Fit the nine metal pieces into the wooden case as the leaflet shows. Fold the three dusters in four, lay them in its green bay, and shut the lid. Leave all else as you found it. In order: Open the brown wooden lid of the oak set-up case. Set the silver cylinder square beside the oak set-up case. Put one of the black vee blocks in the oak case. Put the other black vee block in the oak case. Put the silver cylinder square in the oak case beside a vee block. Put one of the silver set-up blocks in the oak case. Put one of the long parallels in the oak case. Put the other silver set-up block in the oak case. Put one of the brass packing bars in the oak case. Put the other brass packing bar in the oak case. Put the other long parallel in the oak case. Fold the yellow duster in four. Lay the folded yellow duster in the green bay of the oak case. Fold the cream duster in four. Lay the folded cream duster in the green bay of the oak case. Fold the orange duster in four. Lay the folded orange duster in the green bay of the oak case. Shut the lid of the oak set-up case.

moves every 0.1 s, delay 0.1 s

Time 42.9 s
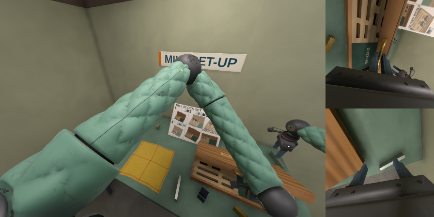C532 R683658366500600500555500583074e683590240 L599641319529571564529430565010e520525361 E522532

R461499526501503500500e488508534
R461499526500503500500
R462499526500503500500
R461500526500503500500
R461500525501503500500
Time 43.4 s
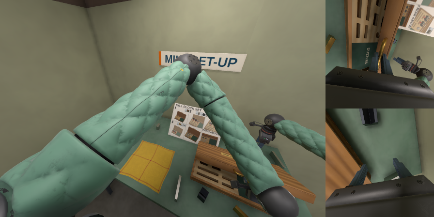C532 R664659380500600499560500580074e678593255 L600641319529571564529430565010e520524361 E522532

R461499525500503500500
R461499525500503500500
R462500526500503500500e479507536
R471508519e482507529
R480515512500502499500
